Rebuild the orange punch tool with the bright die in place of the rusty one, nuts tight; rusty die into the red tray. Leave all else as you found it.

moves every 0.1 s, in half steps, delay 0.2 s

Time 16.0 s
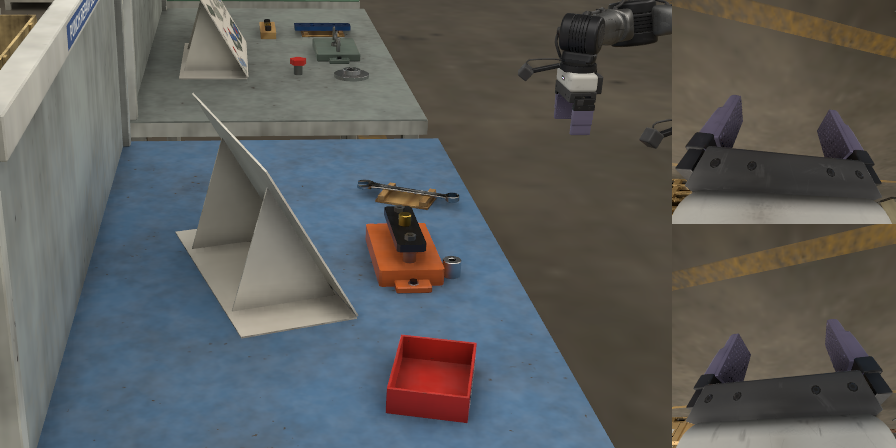C523 R619661743500600500491500600094e663624811 L647656637500600500490500600094e697620573

hold
B503500501
B511500503
B522500507
B533500511
B542499514
B551498516
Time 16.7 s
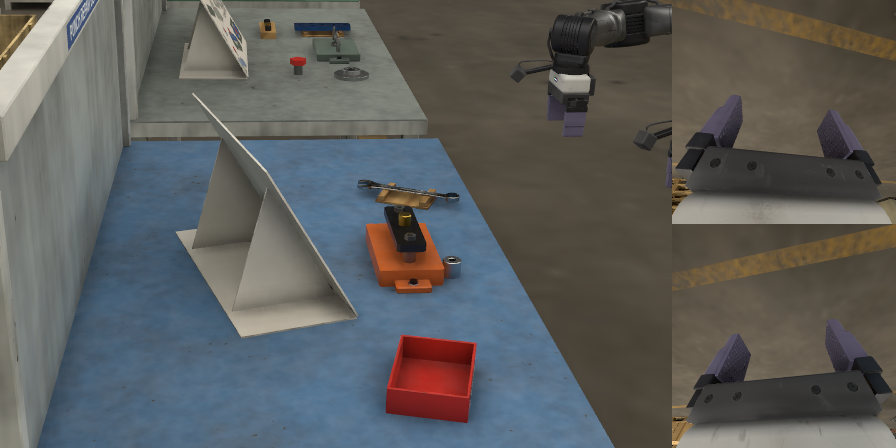C523 R611662739500600500489500599094e653624808 L641656635500600500489500599094e691620571

B558498518
B563497520
B566496521
B568495522
B568494522
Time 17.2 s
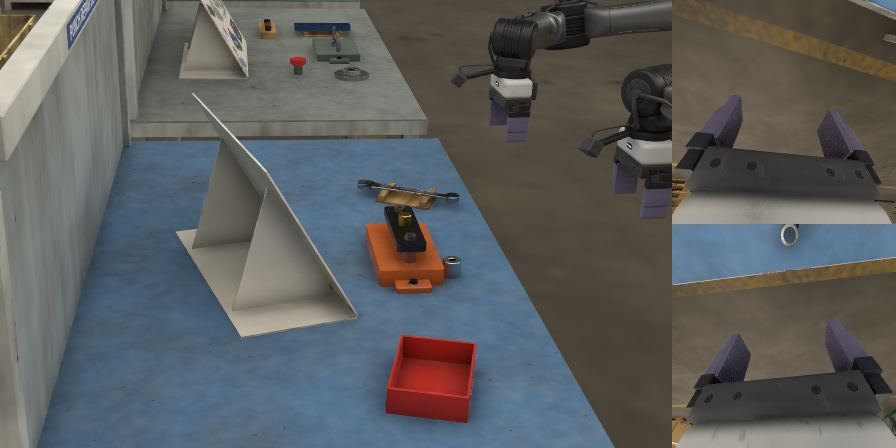C523 R578661727500600500482500598094e616624799 L615656624500600500482500598094e670619565

B566493521
B563492520
B557492518
B549492516
B540493513
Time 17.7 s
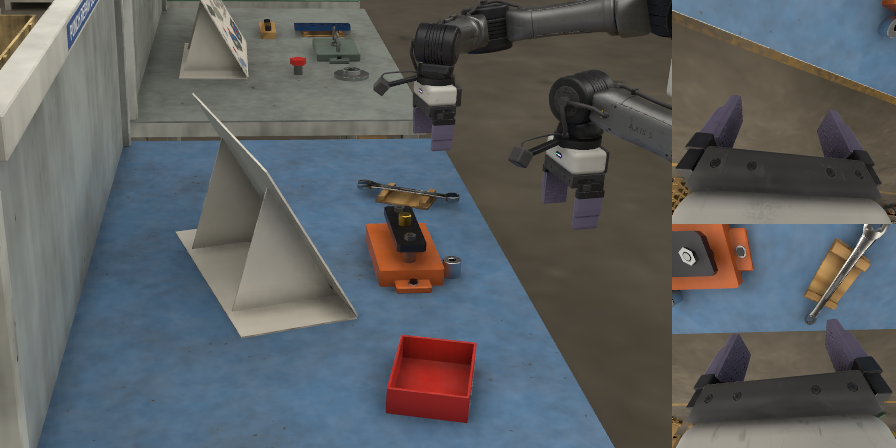C523 R541661713500600500475500597094e574624788 L586656614500600500474500597094e646620558

B531495510
B521496507
hold
hold
hold
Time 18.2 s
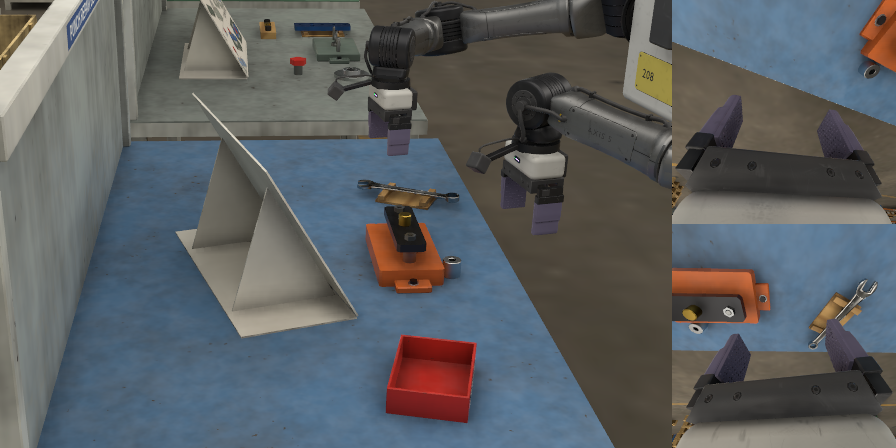C523 R526661707500600500471500596094e557624783 L574656609500600500471500596094e636620556

hold
hold
hold
hold
hold
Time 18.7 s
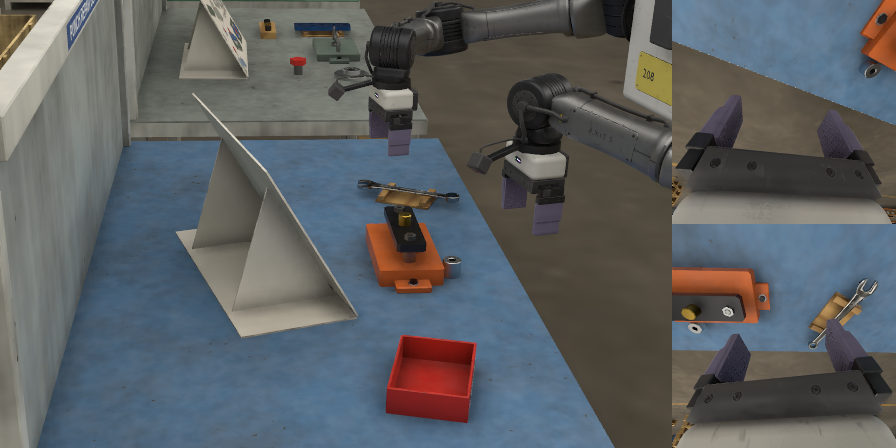C523 R527661707500600500472500596094e557624783 L575656609500600500471500596094e636619556

hold
R506502479 L502500475
R514504455500500500466 L505500447
R522506425 L510500414
R524506410500502500500 L511500397
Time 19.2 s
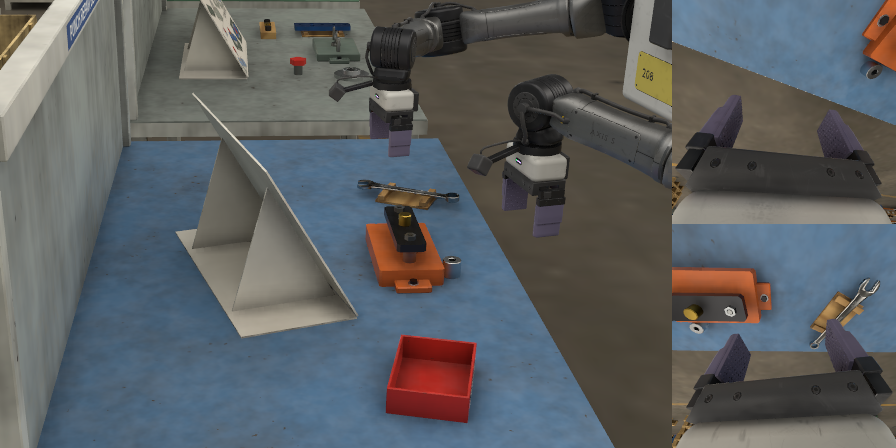C523 R528662703500600500471500596094e556625779 L575656604500600500471500596094e640619554

R528506405 L511500390
R529508403500502500500 L510500396
R528508405 L508500418
R527508410e495500419 L506500444
R521504431 L503500472
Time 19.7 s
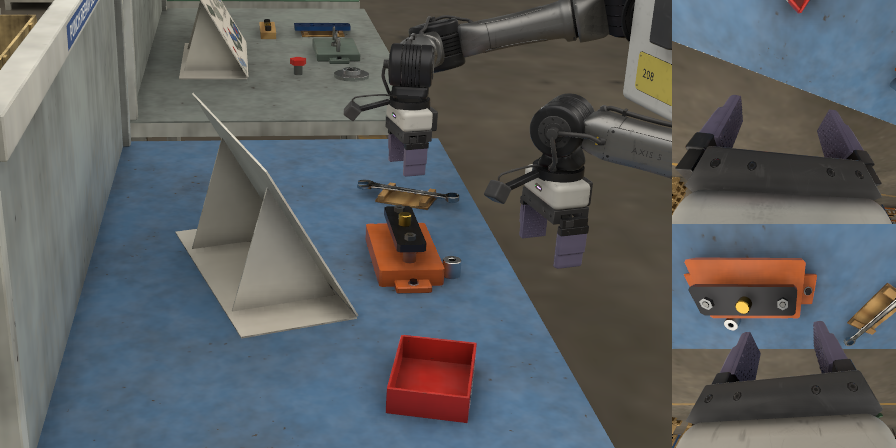C523 R536664678500600500473500596060e552628757 L578656578500600500471500596094e654616549

R513502453500502500500 L501500492
R505502478
hold
hold
hold
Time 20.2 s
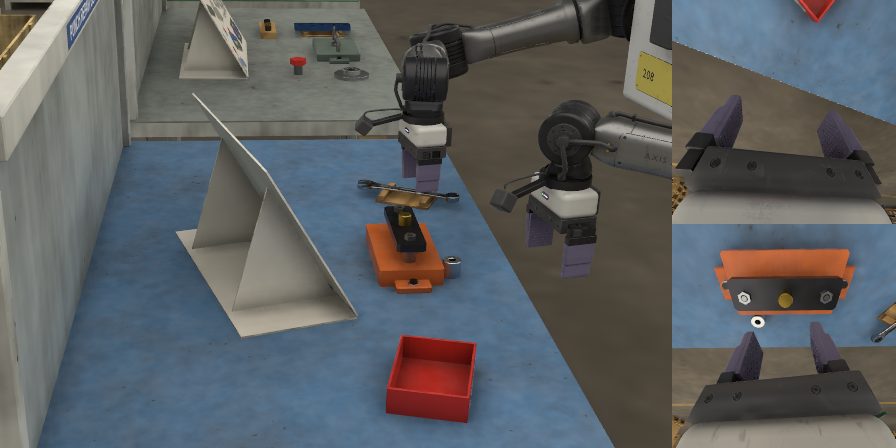C523 R539665667500600500474500597060e552628747 L578656574500600500471500596094e656616549

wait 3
R492522499498500501480
R482546500
R476562499500500500500
R476564499
R484558500
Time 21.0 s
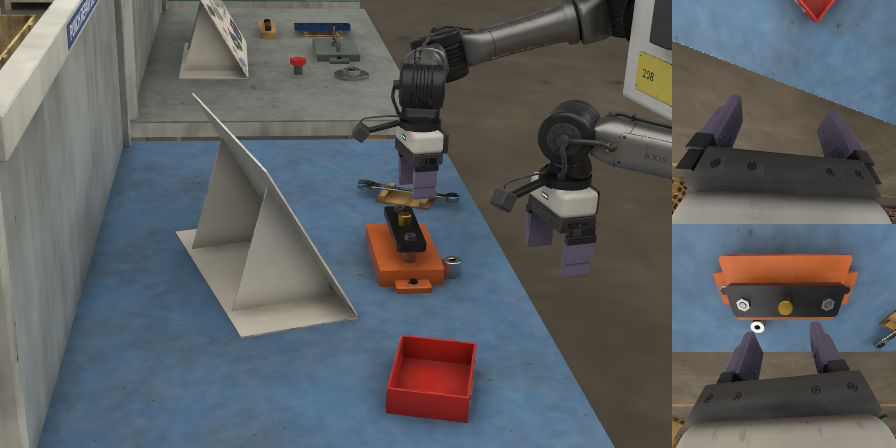C523 R536671667500600500474500596058e553631747 L578656575500600500471500596094e656616549

R494546499
R498524501
R500508500
hold
R500500500500500500460
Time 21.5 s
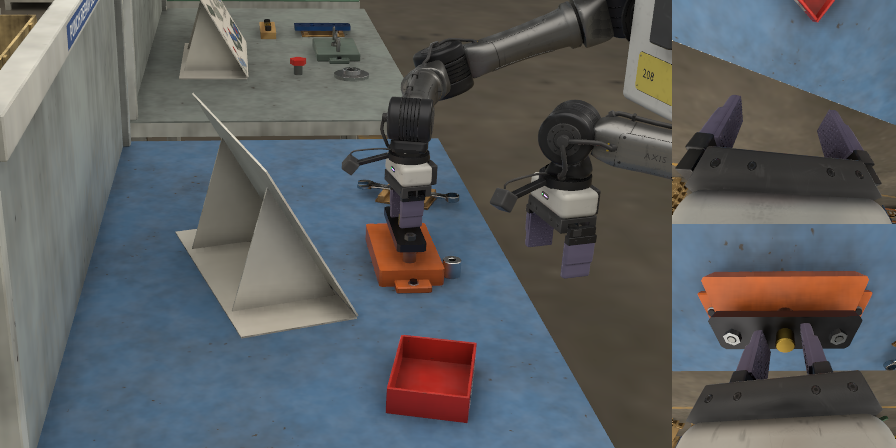C523 R533682667500600500474500596040e555636746 L578656574500600500471500596094e656616549

hold
hold
hold
hold
hold
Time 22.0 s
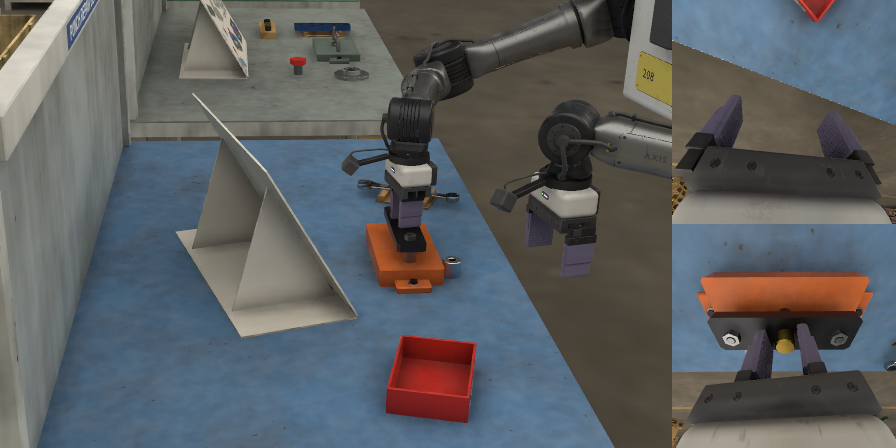C523 R533682667500600500474500596029e555636746 L578656574500600500471500596094e656616549

hold
hold
R499462498
R494426499
R470428504
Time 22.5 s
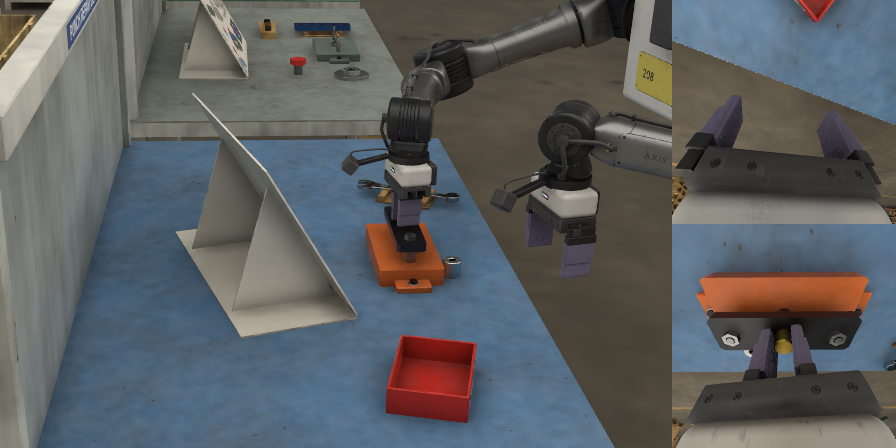C523 R533682667500600500474500596021e555636746 L578656575500600500471500596094e656616549

R441458513e489464499
R417496519e494478492
R411532521e500496484
R423564517e505514478
R442578511
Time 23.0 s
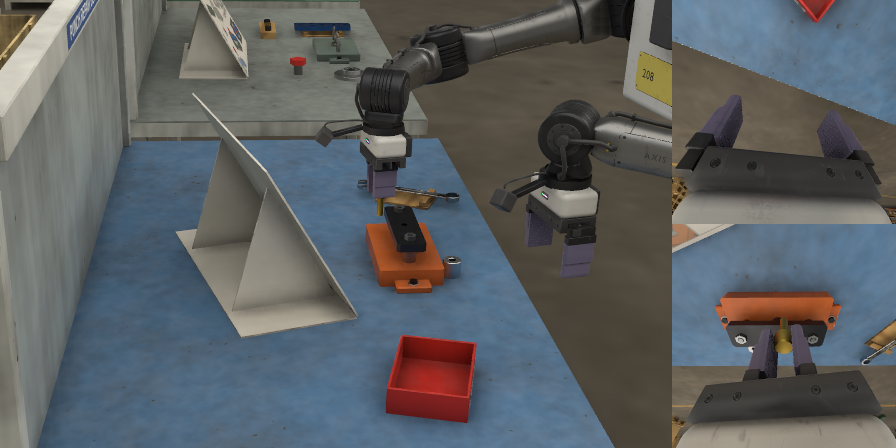C523 R517673671501600500474500596021e553628744 L578656575500600500471500596094e656616549

R469576507
R490564503
R500544500
R502526499
R500510500
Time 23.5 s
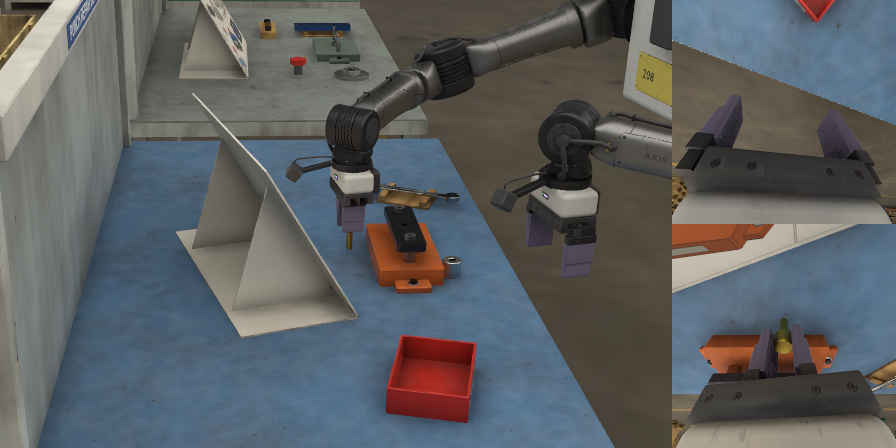C523 R510690672500600500474500596021e555634740 L578656574500600500471500596094e656616549

hold
R500502500
hold
R500502500500500500523
hold
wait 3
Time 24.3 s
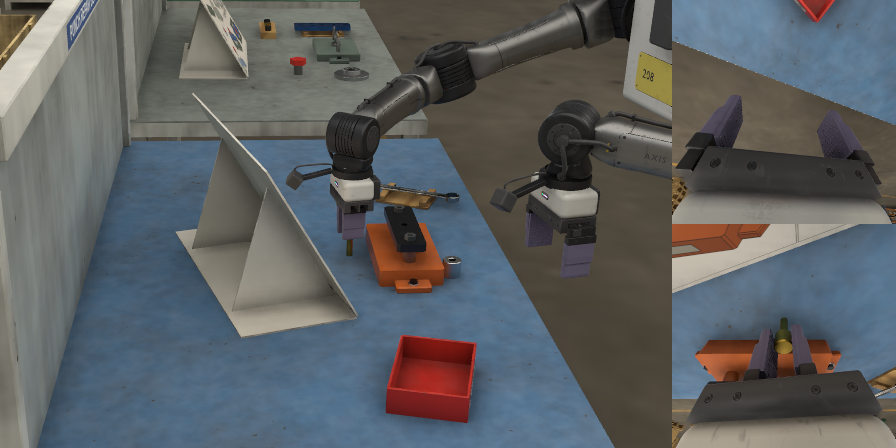C523 R510691672500600500474500596024e555635739 L578656575500600500471500596094e656616549

hold
R500492500
R500460500
R503428500500506500500
R519416510500534500500e487468534
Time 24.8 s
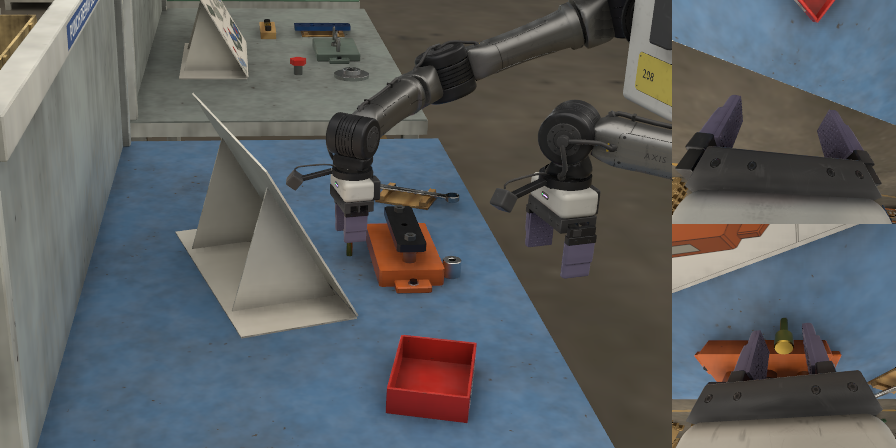C523 R510690672500600500474500596044e555634740 L578656574500600500471500596094e656616549

R543424521500568500488e489478553
R560450529500592500500
R568480532502604499500
R571500532500612497500
R568510532499610498500e515536550
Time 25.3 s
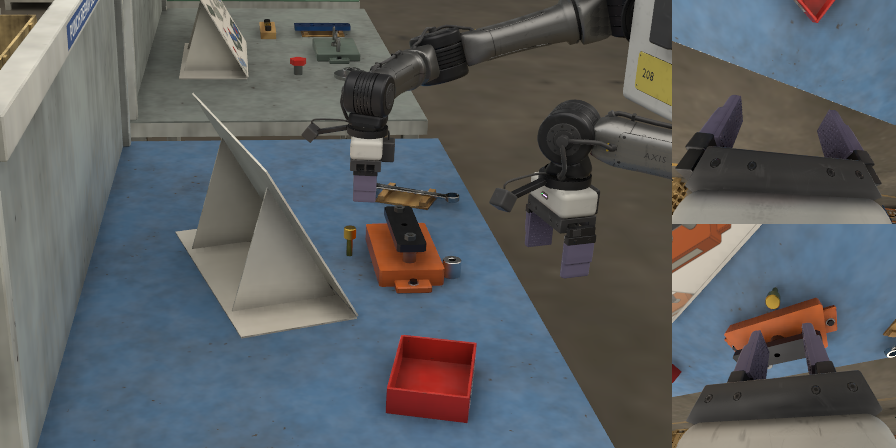C523 R517673676499600500516501599044e553630750 L578656575500600500471500596094e656616549

R549530525500578500500
R527544514502542499500
R511536504500518497500
hold
hold
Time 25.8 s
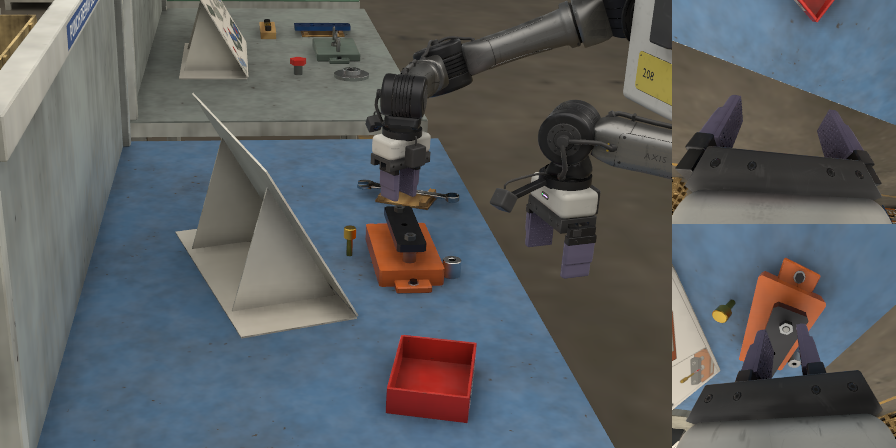C523 R532679683500600500581500558032e557640760 L578656575500600500471500596094e656616549

hold
hold
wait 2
R500508500
R500516497
R500518497
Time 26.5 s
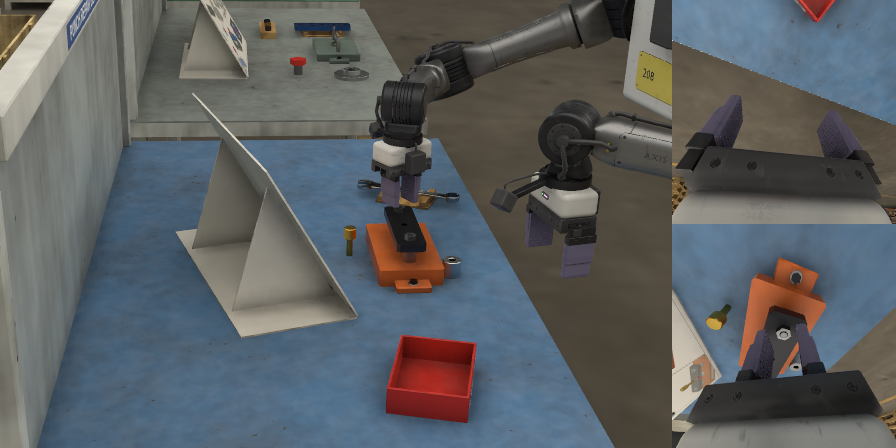C523 R532679683500600500582500557032e557640760 L578656575500600500471500596094e656616549

R502514499501502502500
R500508500
R500504500
hold
R500500500498500501468
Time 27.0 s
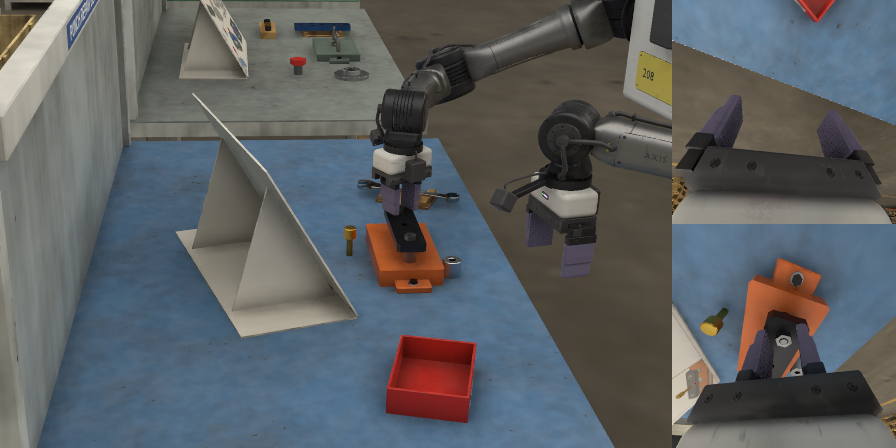C523 R532683682500600501582500557032e558642759 L578656575500600500471500596094e656616549

hold
hold
hold
hold
hold
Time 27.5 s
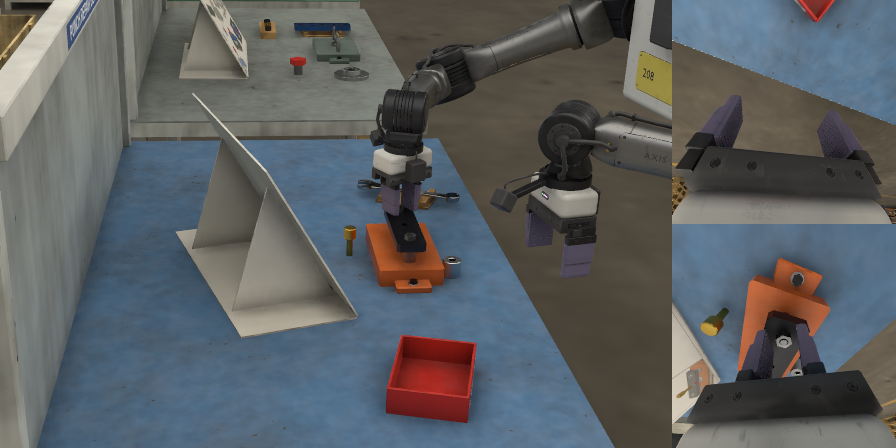C523 R532683682499600500582501557025e558642760 L578656574500600500471500596094e656616549

hold
hold
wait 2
R500500500500454500500
R500500500502410499500
R497500500502390499500
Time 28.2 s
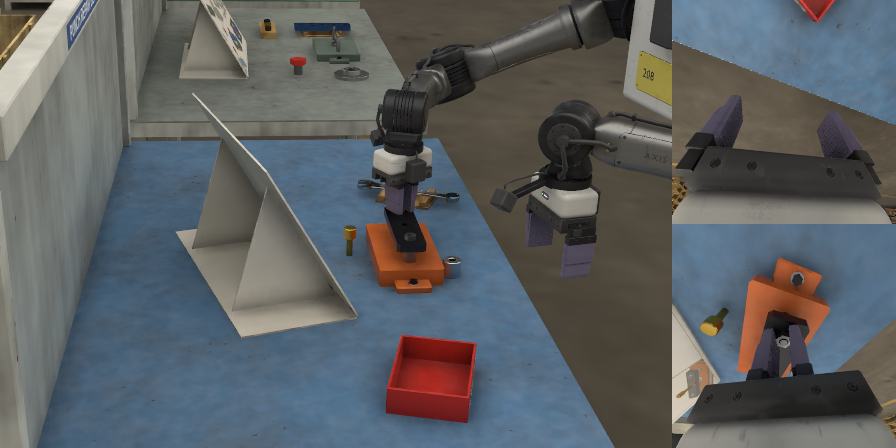C523 R532683682499600500580501559016e558641760 L578656575500600500471500596094e656616549

R497500500500390500500e490476503
R499500498500390500500
R499500498500388500500
R497500497500390500500
R497500497500390500500e492476499
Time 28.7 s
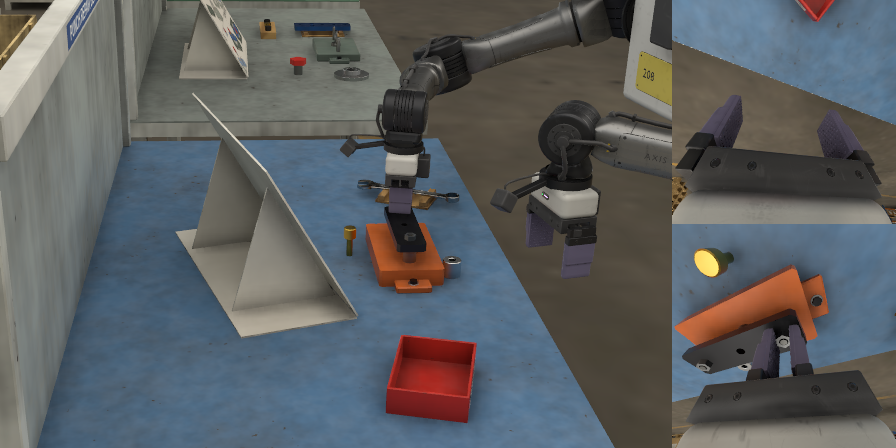C523 R532683683500600500494500600016e555636761 L578656575500600500471500596094e656616549

R497500497500390500500
R499500496500388500500
R499500496500388500500
R499500496500388500500
R501500494500388500500e494480499
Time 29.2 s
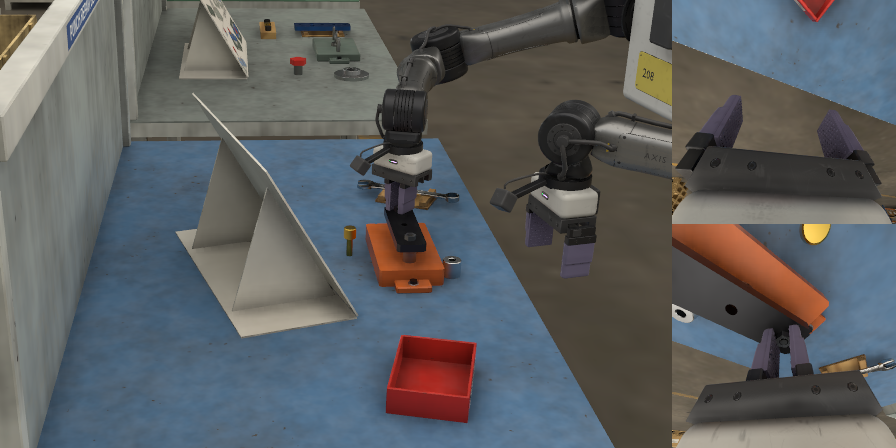C523 R532683683500600500417500556016e554631761 L578656575500600500471500596094e656616549

R501500494500390500500
R501500494500390500500
R501500494500390500500
R502500496500388500500
R503500495500388500500e495482497
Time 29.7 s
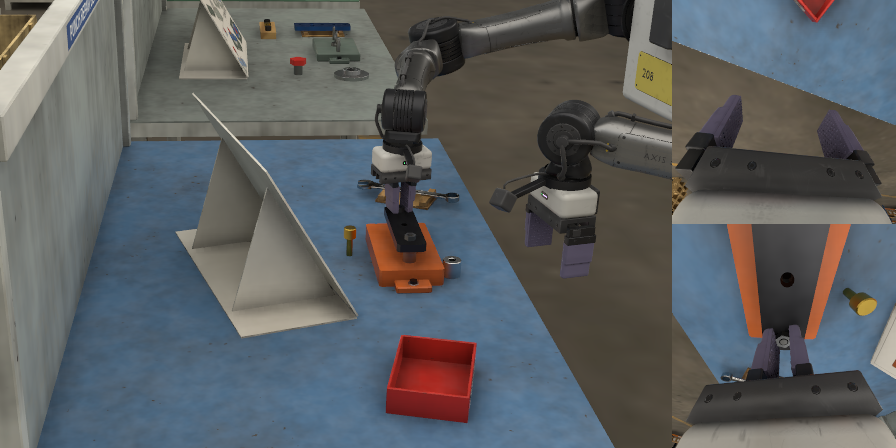C523 R532683683500600500409500459016e553627761 L578656575500600500471500596094e656616549

R503500495500390500500
R503500495502388499500
R505500496502388499500
R503500497502390499500
R503500497502390499500e497484497
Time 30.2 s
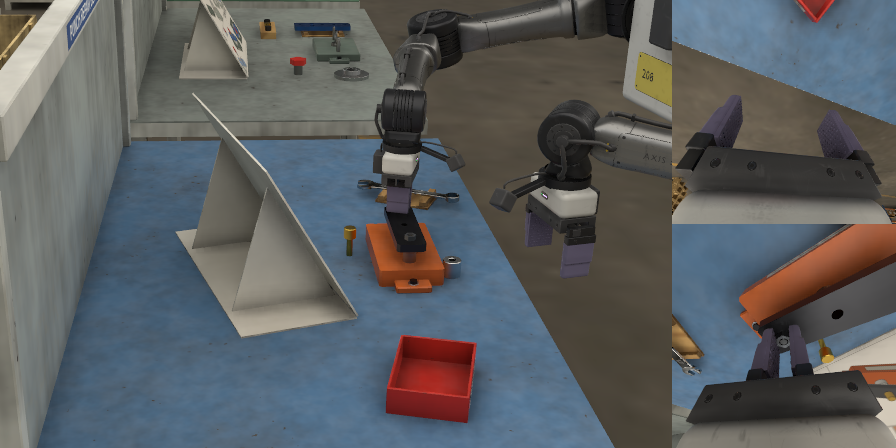C523 R531683683499600500498500400016e552623761 L578656575500600500471500596094e656616549

R503500497500396500510
R504500499500434500509
R503500500502474499500
hold
R500500500500510500500
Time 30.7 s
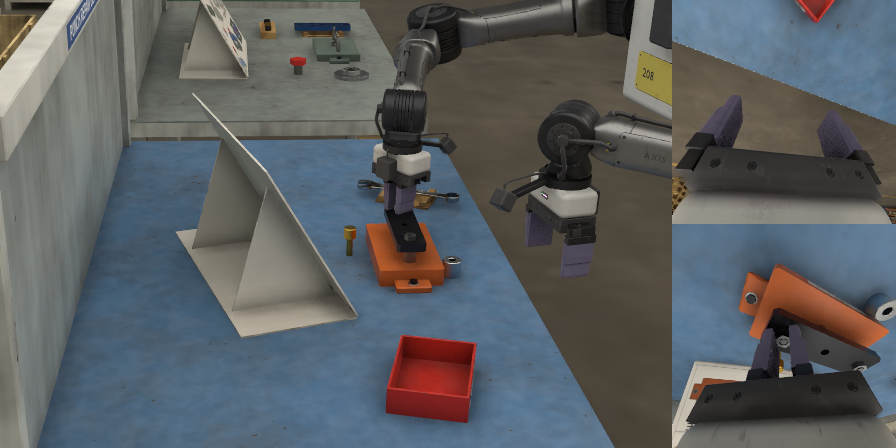C523 R532683682499600500570500429019e551621760 L578656574500600500471500596094e656616549

R500500500500550500500
R500500500500594500500
R500500500500614500500e501508502
R500500500498618501500
R500500500498618501500
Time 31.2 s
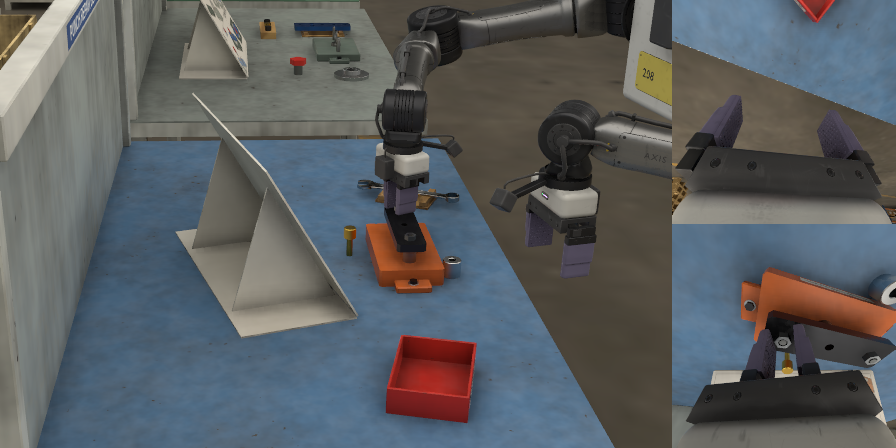C523 R532683682500600500532500405025e551623760 L578656574500600500471500596094e656616549

R500500500500620500500
R500500500500620500500e503510500
R500500500500618500500
R500500500500618500500
R500500500500620500500
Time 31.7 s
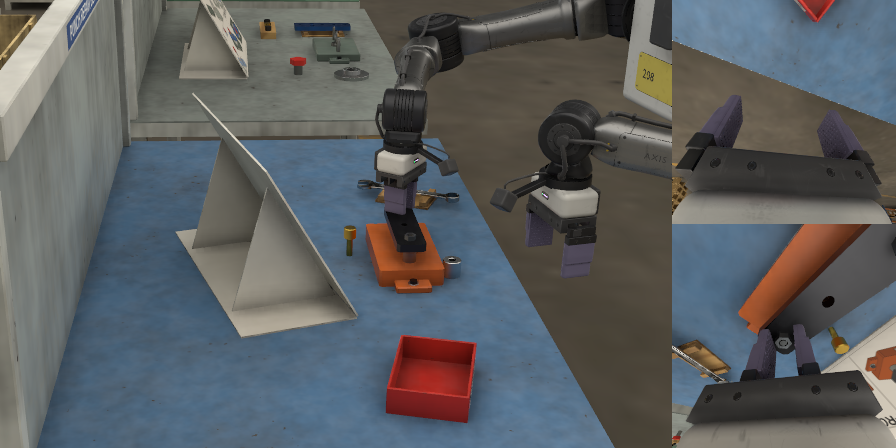C523 R532683682500600500439500421025e552625761 L578656574500600500471500596094e656616549

R502502499500620500500e503510500
R500500500500618500500
R498500501500618500500
R500500500500618500500
R502500499500618500500
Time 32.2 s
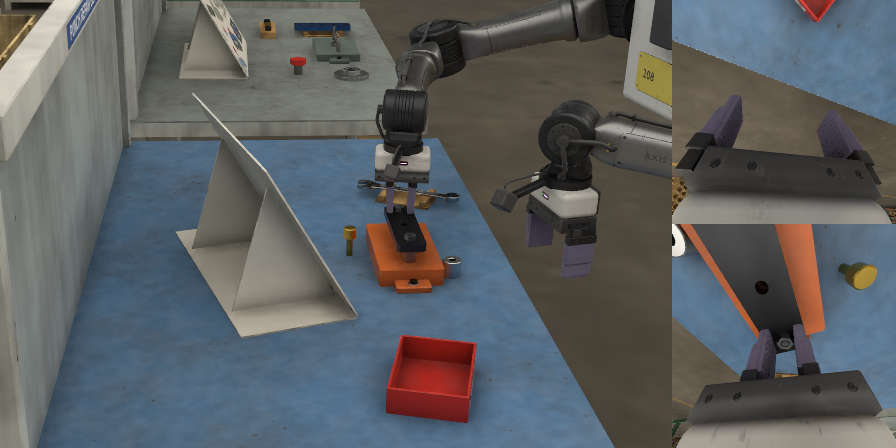C523 R532683682500600500404500528025e553630761 L578656574500600500471500596094e656616549

R500500500498620501500
R500502500498620501500e506516501
R500500500500618500500
R500500500500618500500
R500500500500618500500
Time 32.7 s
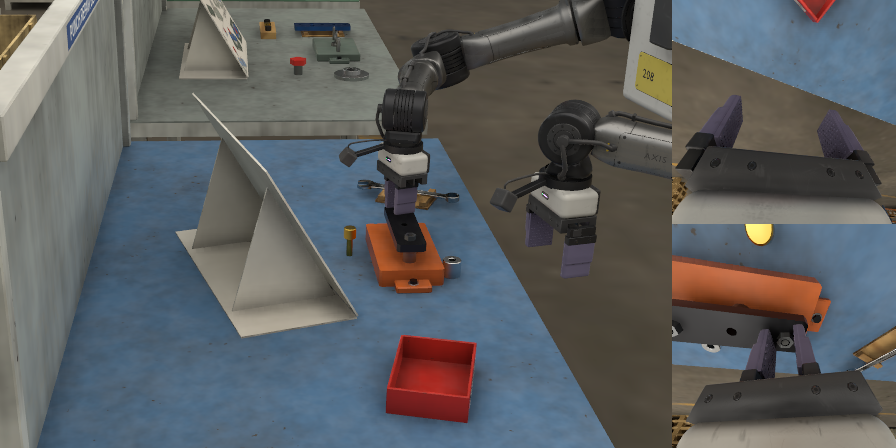C523 R532683682500600500481500598025e555635761 L578656575500600500471500596094e656616549

R500500500500618500500e507520496
R500500500500618500500
R500500500498618501500
R500500500498612501475e509520498
R500500500500570500500
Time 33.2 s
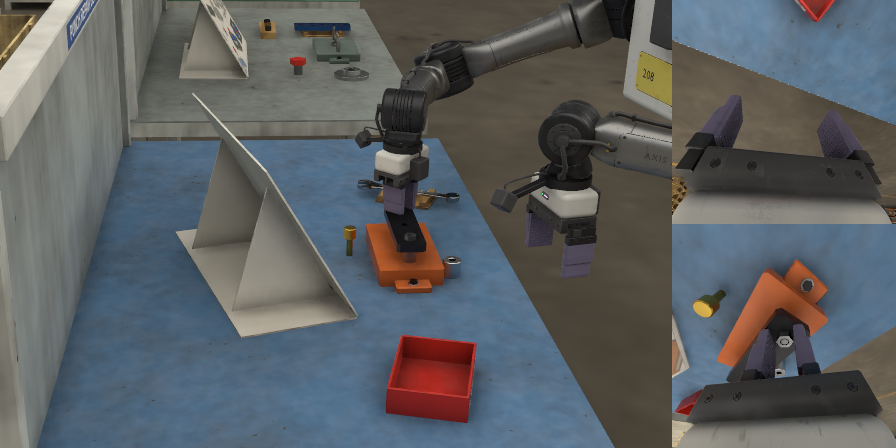C523 R532683682500600500578500563025e558642760 L578656575500600500471500596094e656616549

R500500500500526500500
R500500500500504500500
hold
hold
hold
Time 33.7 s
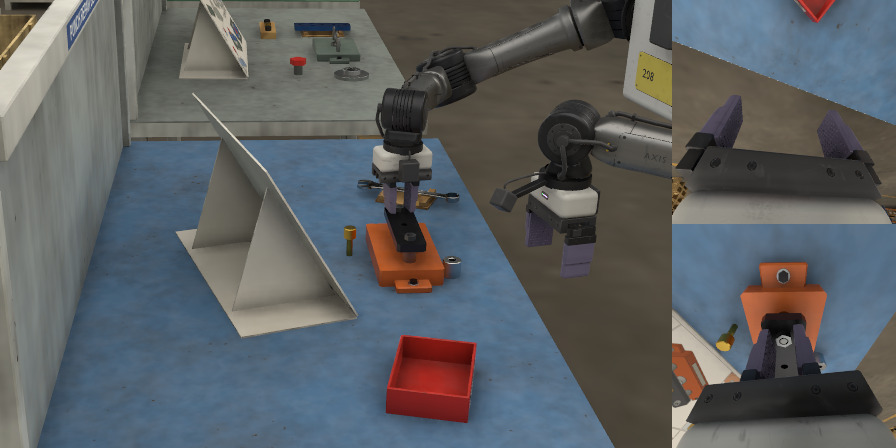C523 R532683682500600500597500525025e558643759 L578656574500600500471500596094e656616549

hold
hold
hold
hold
R500500500500452500500
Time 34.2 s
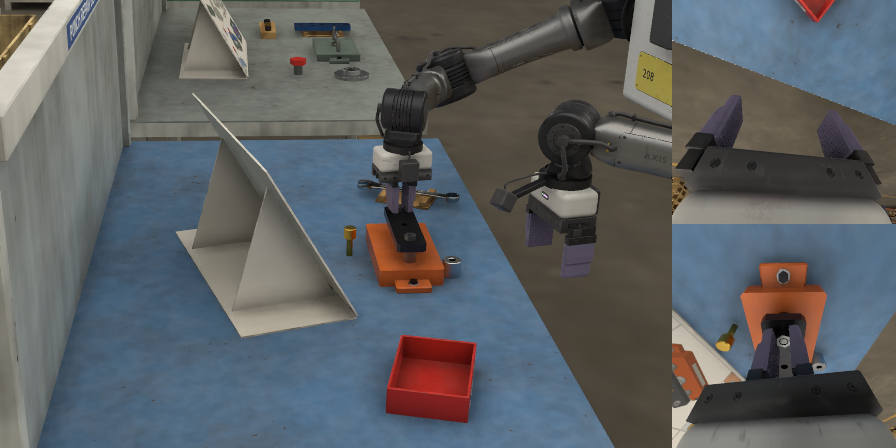C523 R532683682500600500597500526016e558643759 L578656574500600500471500596094e656616549

R500500500500404500500
R500500500500382500500
R500500500500382500500e490474503
R499500498500380500500
R499500498500382500500
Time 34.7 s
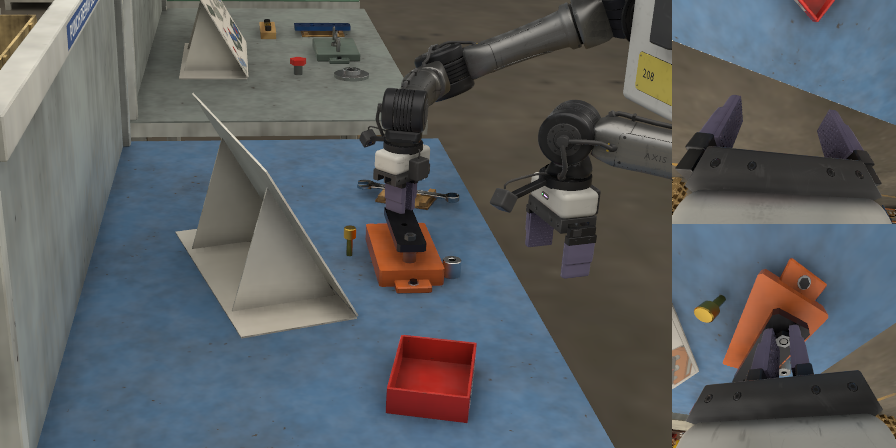C523 R532683682500600500551500586016e556639760 L578656575500600500471500596094e656616549

R499500498501382502500
R499500498501382502500e490476500
R497500497500380500500
R497500497500380500500
R499500496500380500500
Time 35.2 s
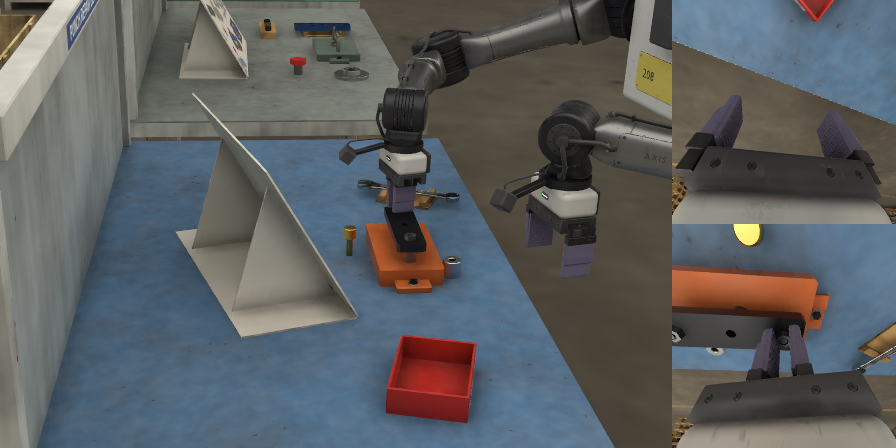C523 R532683683500600500448500585016e554633761 L578657575500600500471500596094e656616549

R499500496500382500500e493478498
R499500496500382500500
R499500496500380500500
R501500494500380500500
R501500494500380500500
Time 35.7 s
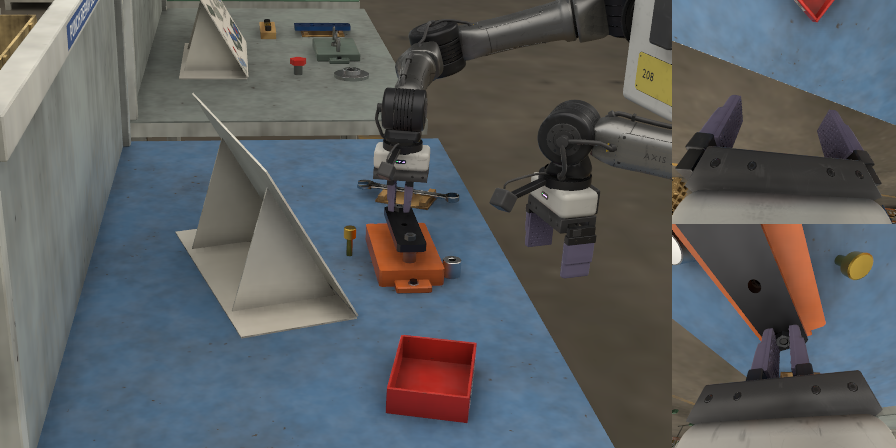C523 R532682683500600500400500493016e553628761 L578656575500600500471500596094e656616549

R501500494500382500500e495480497
R502500496500382500500
R502500496500382500500
R502500496500380500500
R503500497502380499500
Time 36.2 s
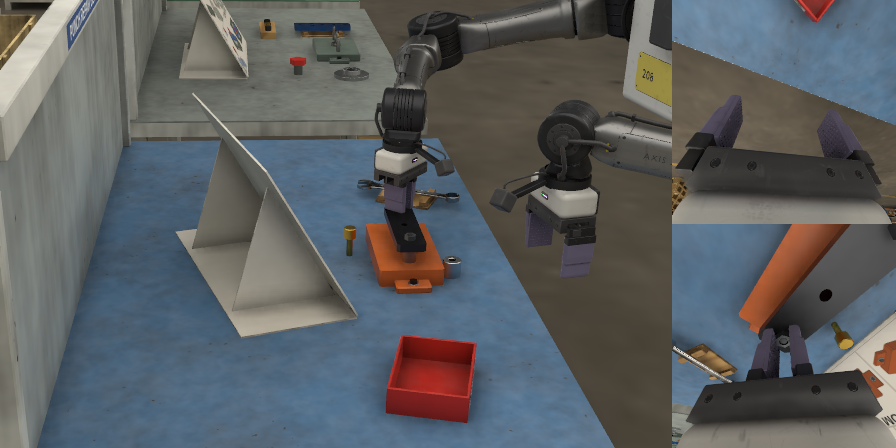C523 R531682683499600500460500408016e552624761 L578656575500600500471500596094e656616549

R503500497502382499500e496482495
R503500497502380499500
R503500497500388500510
R503502497500428500509
hold
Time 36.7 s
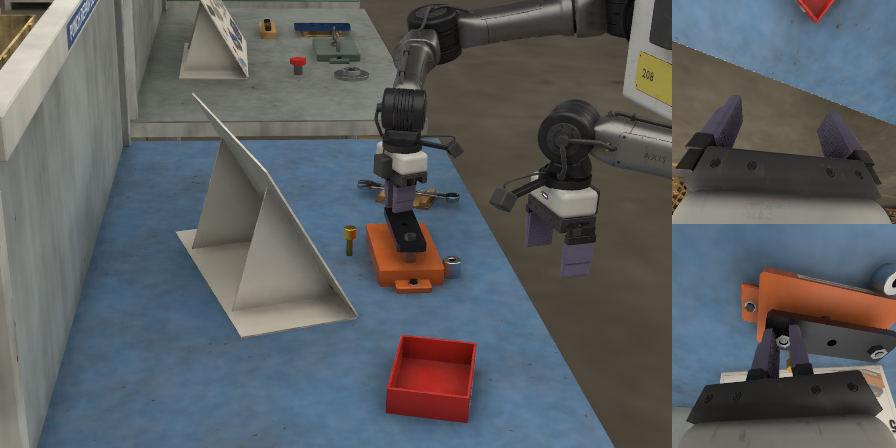C523 R531682682499600500562500421016e551621760 L578656575500600500471500596094e656616549

R500500500
R498498501500510500500
R498498501500550500500
R500500500500592500500e501506502
R500500500500614500500
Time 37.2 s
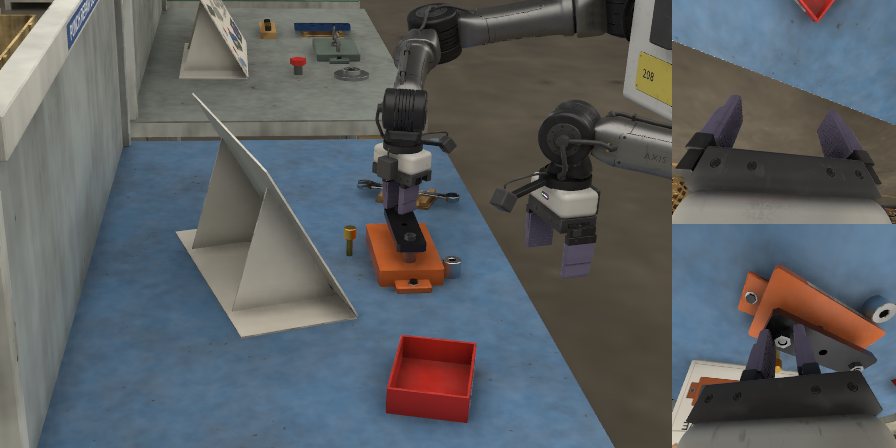C523 R532682682500600500559500420025e551621760 L578656575500600500471500596094e656616549

R500500500500618500500
R500502500500618500500e504510505
R500502500500620500500
R500500500500620500500
R500500500500620500500
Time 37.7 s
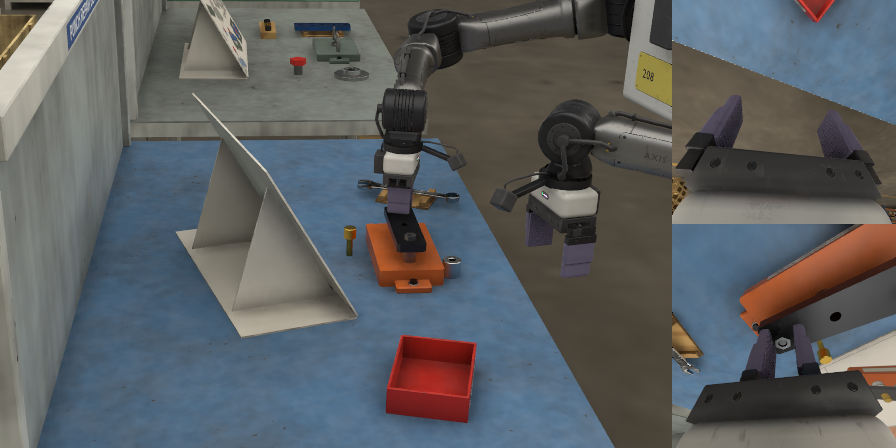C523 R532682682500600500458500409025e552624760 L578656574500600500471500596094e656616549

R500500500500618500500e503512500
R500500500500618500500
R500500500500618500500
R500500500500620500500
R500500500501618502500e504512502
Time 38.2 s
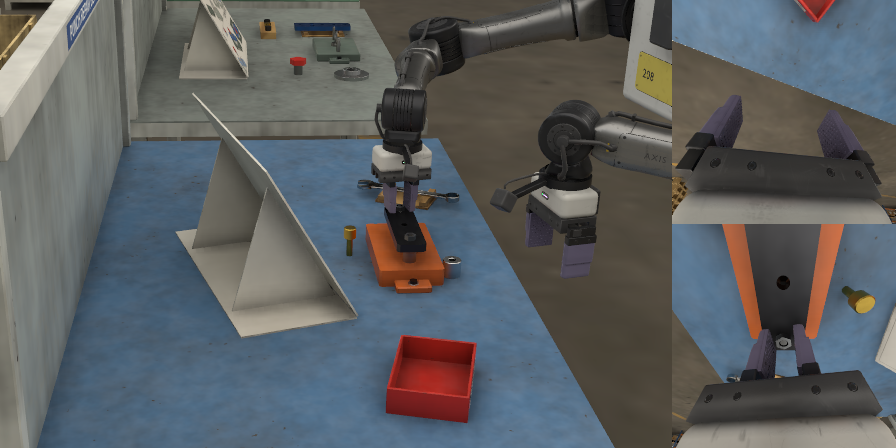C523 R532682682500600500400500495025e553628761 L578656574500600500471500596094e656616549

R500500500500620500500
R500500500498618501500
R500500500498618501500
R503502500500620500500e506516501
R500500500500620500500
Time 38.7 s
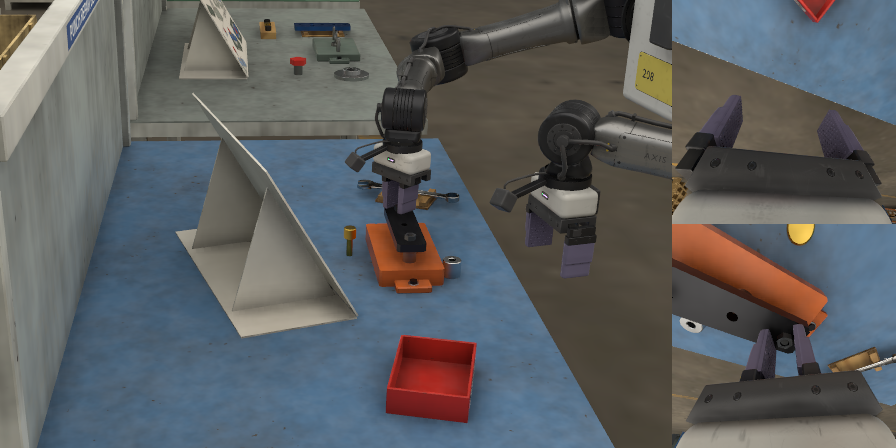C523 R532682682500600500450500586025e554633761 L578656575500600500471500596094e656616549

R499500498500618500500
R500500500500618500500
R500500500500618500500e507518499
R500500500500618500500
R500500500498620501500
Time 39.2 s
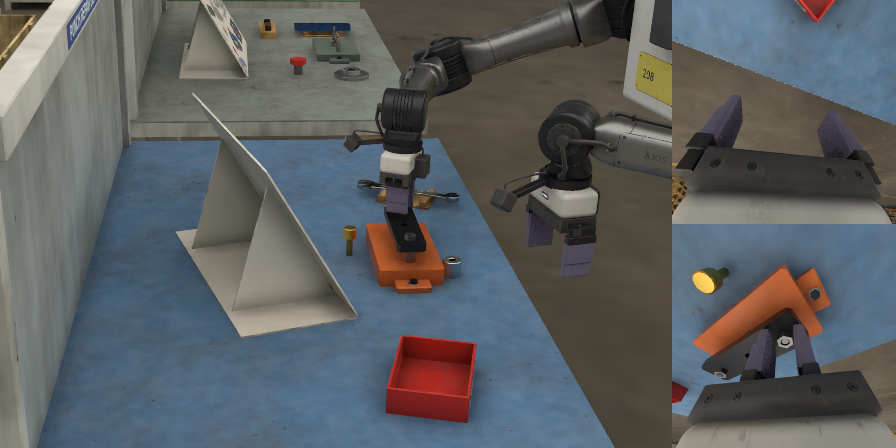C523 R532682682500600500553500585025e556638760 L578656574500600500471500596094e656616549

R502502499498612501475
R500500500500570500500
R500500500
hold
R500500500500500500500
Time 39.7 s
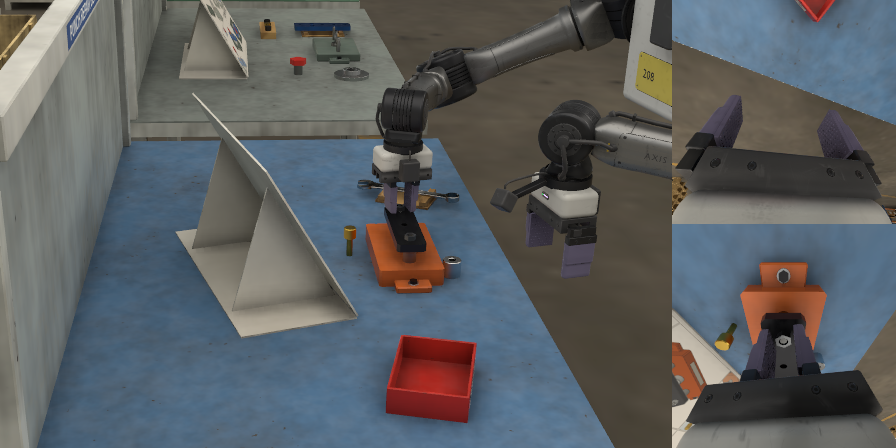C523 R532682682500600500597500526019e558643759 L578656574500600500471500596094e656616549

hold
hold
R500500500500452500500e494484505
R500500500500404500500
R500500500500382500500
R500500500500380500500
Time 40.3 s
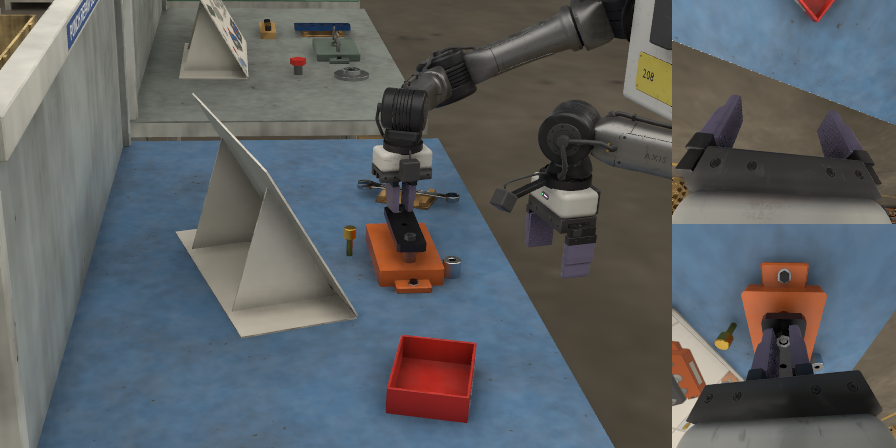C523 R532682682500600500588500547016e557641760 L578656575500600500471500596094e656616549

R497500500500382500500e488472502
R497500500500380500500
R499500498500382500500
R497500497501380502500
R497500497500380500500
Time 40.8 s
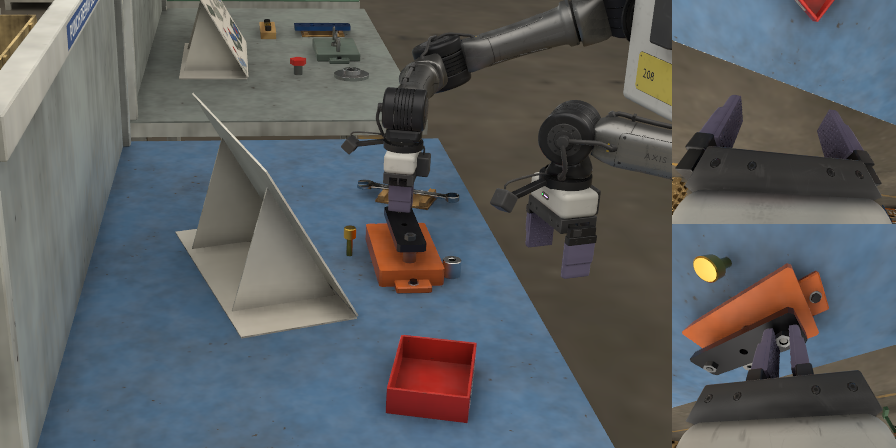C523 R532682683500600500500500600016e555635761 L578656575500600500471500596094e656616549

R497500497500380500500e492476499
R497500497500382500500
R499500496500382500500
R499500496500382500500
R501500494500380500500e495480497
